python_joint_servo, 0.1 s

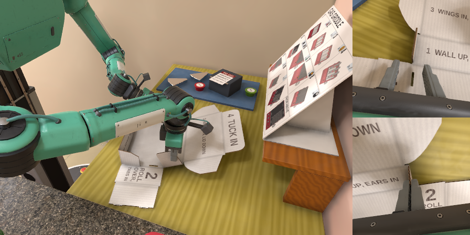R joints 65 24 -84 79 70 -83 45, 628 -107 62, -5 -1 -100, 17 -99 0, 2. L joints 11 26 -55 114 -27 -76 71, 519 125 45, 81 12 -58, 16 -99 2, 42. Torso joints 812. Base. Camera 771 -601 617, -21 76 -61, 96 27 0
right.servo_j([1.136, 0.416, -1.470, 1.370, 1.225, -1.449, 0.787])
right.gripper.move(0.002)
left.servo_j([0.189, 0.459, -0.955, 1.991, -0.466, -1.332, 1.245])
left.gripper.move(0.042)
torso.move(0.812)
base.move(0.000, 0.000, 0.000)

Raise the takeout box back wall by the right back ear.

right.servo_j([1.114, 0.502, -1.484, 1.560, 1.065, -1.354, 0.907])
right.gripper.move(0.000)
left.servo_j([0.185, 0.459, -0.961, 1.984, -0.488, -1.324, 1.256])
base.move(0.000, 0.000, -0.001)
